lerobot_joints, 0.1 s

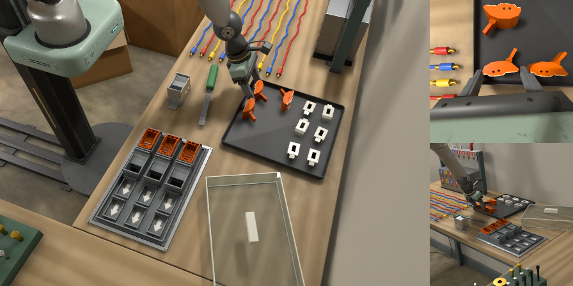R joints -7 44 0 106 -16 6 20, 637 62 29, 42 2 -91, 5 -100 0, 69. Torso joints 575. Base. Camera 774 -690 814, -19 54 -82, 94 35 2
{"j1.pos": -6.7, "j2.pos": 44.0, "j3.pos": -0.2, "j4.pos": 105.5, "j5.pos": -16.2, "j6.pos": 5.9, "j7.pos": 19.8, "grip.pos": 63, "t1.pos": 574.8, "forward.pos": 0.0, "left.pos": 0.0, "turn_left.pos": 0.0}

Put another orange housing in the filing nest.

{"j1.pos": -6.7, "j2.pos": 44.0, "j3.pos": -0.2, "j4.pos": 105.5, "j5.pos": -16.3, "j6.pos": 5.9, "j7.pos": 19.8, "grip.pos": 52, "t1.pos": 574.9, "forward.pos": 0.0, "left.pos": 0.0, "turn_left.pos": 0.0}
